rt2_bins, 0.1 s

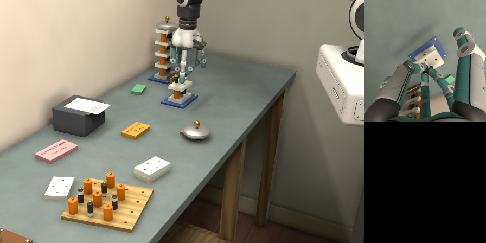R 520 -471 113, 0 0 -100, 94 -35 0, 7, tips 0 -9 145, 89 -29 145, 7 10 146, -7 10 146, -89 -29 145. Camera 437 1116 673, 5 -90 -43, -100 -8 5

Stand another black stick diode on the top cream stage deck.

0 127 129 126 127 127 128 236 128 128 128 128 128 128 128 128 128 128 128 128 128 128 128
